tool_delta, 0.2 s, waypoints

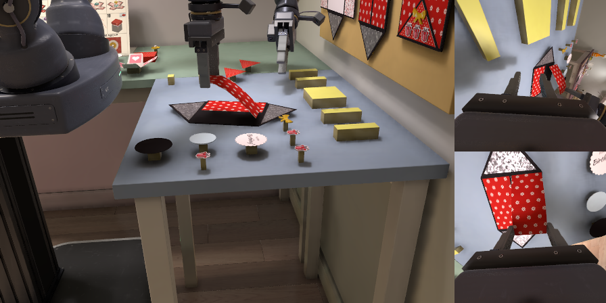R -46 219 838, 0 100 0, -22 0 -97, 67. L 130 238 1010, -16 71 -69, -16 -71 -69, 40. Camera 313, -2 43 90, 100 4 0

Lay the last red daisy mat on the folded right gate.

R500500506500500500490 L500500500
